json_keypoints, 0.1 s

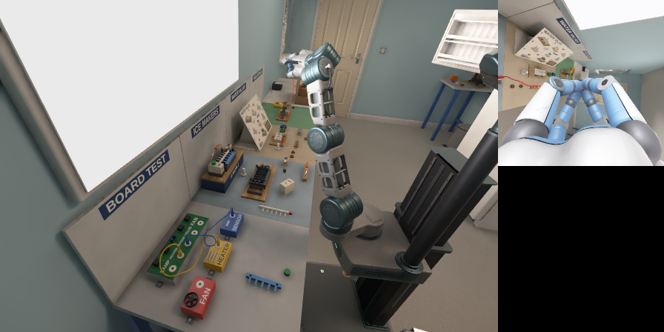R 405 -375 609, 34 -89 -32, -67 -46 58, 4, tips 0 -10 157, 14 0 159, 0 13 160, -11 0 158. Base. Camera 482 713 824, 8 -82 -57, -99 -11 2
{"arm": {"points": [364.5, -269.1, 647.4, 412.8, -369.9, 602.2, 397.1, -380.8, 615.9], "thumb": [0.0, -9.7, 157.2], "index": [14.2, 0.0, 159.4], "middle": [0.0, 12.9, 159.6], "ring": [-11.4, 0.0, 157.7]}, "base": [0.0, 0.0, 0.000]}

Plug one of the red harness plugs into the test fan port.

{"arm": {"points": [364.4, -269.0, 647.5, 411.6, -370.7, 603.3, 398.2, -380.0, 615.0], "thumb": [0.0, -6.0, 155.6], "index": [5.3, 0.0, 154.7], "middle": [0.0, 3.3, 155.0], "ring": [-6.2, 0.0, 155.0]}}
